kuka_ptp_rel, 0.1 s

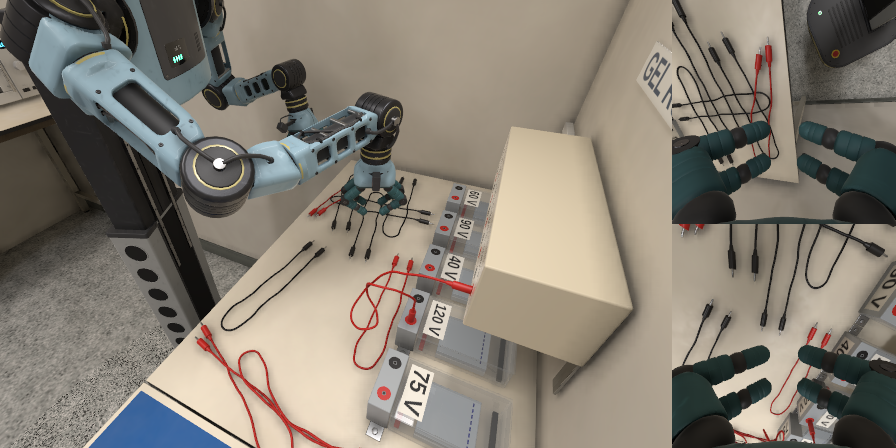R joints 47 22 -56 83 49 -96 44, 501 -113 138, 0 1 -100, 100 4 0, 23, tips 19 -20 109, 19 20 108, -19 20 108, -19 -20 108. L joints -14 25 -20 135 16 -98 4, 332 165 131, 22 -10 -97, -84 48 -24, 24, tips 19 20 109, 19 -20 109, -19 -20 109, -19 21 109. Torso joints 883. Base. Camera 466 -704 580, -6 78 -63, 100 6 -2

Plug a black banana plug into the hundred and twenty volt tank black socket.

R: PTP_REL {A1 -1.19, A2 -1.80, A3 -0.39, A4 -4.40, A5 -1.34, A6 3.22, A7 1.11}
R: GRIP(23.8)
R: SET_thumb({thumb_x 0.0, thumb_y 1.1, thumb_z -0.2})
